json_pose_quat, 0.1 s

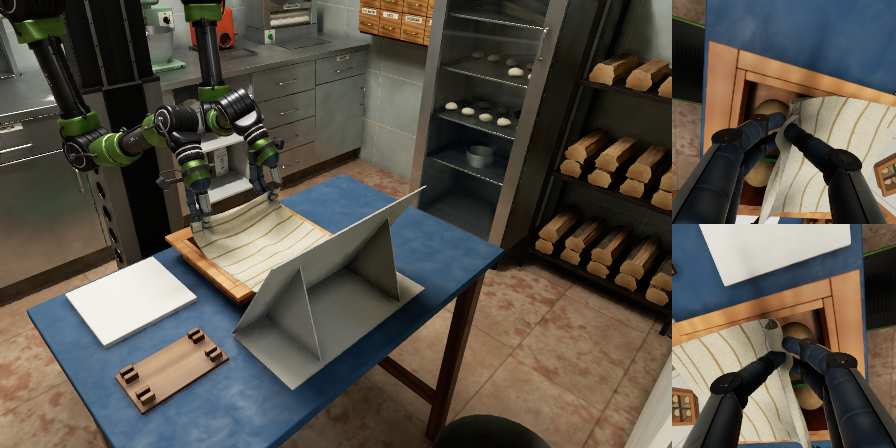R 540 -109 130, 10 -2 -99, -98 17 -10, 0, tips 0 -6 147, 12 7 148, -12 6 148. L 539 84 130, 10 2 -99, 98 17 11, 0, tips 0 8 147, 12 -7 148, -12 -7 148. Base. Camera 1402 -563 731, -58 61 -54, 71 70 3
{"right": {"position": [0.540, -0.109, 0.130], "rotation": [0.034, -0.641, 0.766, -0.040], "gripper": 0.000, "thumb": [0.000, -0.006, 0.147], "index": [0.012, 0.007, 0.148], "middle": [-0.012, 0.006, 0.148]}, "left": {"position": [0.539, 0.084, 0.130], "rotation": [0.033, 0.641, 0.765, 0.041], "gripper": 0.000, "thumb": [0.000, 0.008, 0.147], "index": [0.012, -0.007, 0.148], "middle": [-0.012, -0.007, 0.148]}, "base": [0.000, 0.000, 0.000]}

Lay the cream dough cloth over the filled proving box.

{"right": {"position": [0.505, -0.108, 0.093], "rotation": [0.015, -0.642, 0.766, -0.021], "thumb": [0.000, 0.010, 0.139], "index": [0.012, -0.006, 0.142], "middle": [-0.012, -0.006, 0.143]}, "left": {"position": [0.505, 0.085, 0.094], "rotation": [0.017, 0.642, 0.766, 0.020], "thumb": [0.000, -0.007, 0.139], "index": [0.012, 0.007, 0.142], "middle": [-0.012, 0.006, 0.142]}}
